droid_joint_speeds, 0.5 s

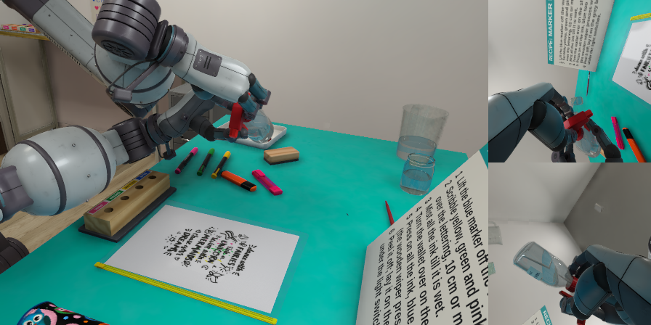R joints 64 9 -81 92 -79 -67 64, 713 233 202, 99 -12 -6, 11 54 83, 40, tips 22 29 152, 33 89 154, 8 90 154. L joints 63 21 -44 113 -23 -115 1, 713 202 236, 2 80 -60, -100 3 0, 16, tips 21 -40 153, 33 -76 154, 9 -75 154. Torso joints 467. Base. Camera 961 -459 450, -30 85 -43, 93 35 4

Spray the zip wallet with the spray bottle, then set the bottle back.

[0.00, 0.00, 0.00, 0.00, 0.00, 0.00, 0.00, 0.69, -0.002, -0.041, 0.008, 0.004, 0.027, 0.006, 0.000, 0.027, 0.008, 0.00, 0.00, 0.00, 0.00, 0.00, 0.00, 0.00, 1.00, 0.000, -0.002, -0.002, 0.000, 0.000, 0.000, 0.000, 0.000, 0.000, 0.000, 0.000, 0.000, 0.000]
